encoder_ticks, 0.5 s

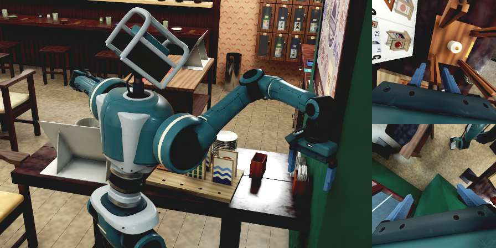R joints 116 -3 78 106 61 94 73, 257 -524 1202, 0 0 -100, 0 100 0, 110. L joints 57 89 -81 90 89 -66 -50, 351 552 898, 1 0 -100, 78 62 1, 42. Torso joints 463. Base. Camera -639 -1062 1800, 58 70 -41, 78 -63 3
3370,2016,2940,3255,2747,3119,2878,110,2696,3058,1130,3073,3063,1300,1479,42,463,0,0,2048

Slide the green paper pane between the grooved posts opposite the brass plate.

3370,2017,2940,3255,2747,3119,2878,110,2715,3081,1155,3098,3067,1256,1482,42,463,0,0,2048
